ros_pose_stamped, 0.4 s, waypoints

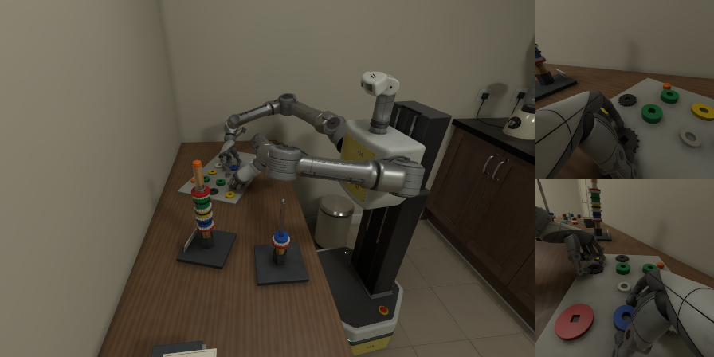R 561 -407 17, -31 39 -87, 78 63 0, 31, tips 14 18 123, 16 83 125, 7 47 80, -11 43 71. L 574 -237 21, 26 -42 -87, -85 -53 0, 27, tips 15 -21 122, 17 -80 123, 7 -47 80, -11 -44 71. Base. Camera 691 834 710, -21 -83 -52, -97 23 2
right_pose: {position: {x: 0.5610, y: -0.4073, z: 0.0166}, orientation: {x: -0.414, y: -0.873, z: -0.112, w: 0.234}}
right_gripper: {position: 0.0311}
right_thumb: {thumb_x: 0.0143, thumb_y: 0.0178, thumb_z: 0.1227}
right_index: {index_x: 0.0162, index_y: 0.0831, index_z: 0.1245}
right_middle: {middle_x: 0.0068, middle_y: 0.0471, middle_z: 0.0797}
right_ring: {ring_x: -0.0105, ring_y: 0.0432, ring_z: 0.0710}
left_pose: {position: {x: 0.5736, y: -0.2370, z: 0.0207}, orientation: {x: 0.845, y: -0.469, z: 0.225, w: 0.126}}
left_gripper: {position: 0.0267}
left_thumb: {thumb_x: 0.0148, thumb_y: -0.0209, thumb_z: 0.1223}
left_index: {index_x: 0.0169, index_y: -0.0805, index_z: 0.1235}
left_middle: {middle_x: 0.0069, middle_y: -0.0471, middle_z: 0.0799}
left_ring: {ring_x: -0.0108, ring_y: -0.0436, ring_z: 0.0714}
base: {forward: 0.0000, left: 0.0000, turn_left: 0.000}

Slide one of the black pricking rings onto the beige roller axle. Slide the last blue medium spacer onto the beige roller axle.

right_pose: {position: {x: 0.5608, y: -0.4074, z: 0.0163}, orientation: {x: -0.415, y: -0.873, z: -0.108, w: 0.232}}
right_gripper: {position: 0.0264}
right_thumb: {thumb_x: 0.0148, thumb_y: 0.0219, thumb_z: 0.1225}
right_index: {index_x: 0.0167, index_y: 0.0796, index_z: 0.1235}
right_middle: {middle_x: 0.0068, middle_y: 0.0479, middle_z: 0.0780}
right_ring: {ring_x: -0.0105, ring_y: 0.0432, ring_z: 0.0711}
left_pose: {position: {x: 0.5737, y: -0.2370, z: 0.0210}, orientation: {x: 0.845, y: -0.468, z: 0.227, w: 0.123}}
left_gripper: {position: 0.0122}
left_thumb: {thumb_x: 0.0156, thumb_y: -0.0329, thumb_z: 0.1199}
left_index: {index_x: 0.0190, index_y: -0.0670, index_z: 0.1193}
left_middle: {middle_x: 0.0069, middle_y: -0.0471, middle_z: 0.0759}
left_ring: {ring_x: -0.0108, ring_y: -0.0435, ring_z: 0.0689}
base: {forward: 0.0001, left: -0.0001, turn_left: 0.000}
